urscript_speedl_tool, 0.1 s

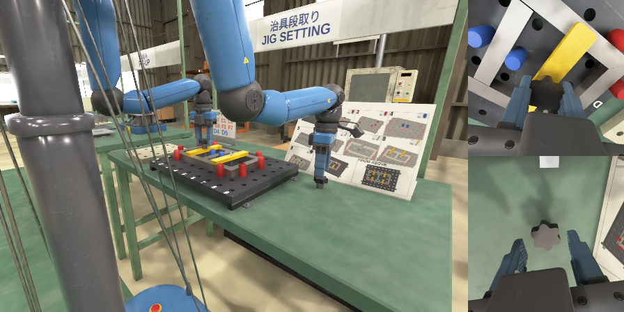R 280 243 659, 1 100 0, 56 0 83, 54. L -120 200 870, 0 100 0, -95 0 32, 37. Base. Camera 306, 0 29 96, 100 0 0

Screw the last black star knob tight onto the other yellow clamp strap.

speedl(in_tool([0.000, 0.000, 0.000, 0.00, 0.00, 0.00]), a=5) # right
rq_move(109) # right
speedl(in_tool([0.000, 0.000, 0.000, 0.00, 0.00, 0.00]), a=5) # left
rq_move(108) # left
set_base([0.000, 0.000, 0.00])
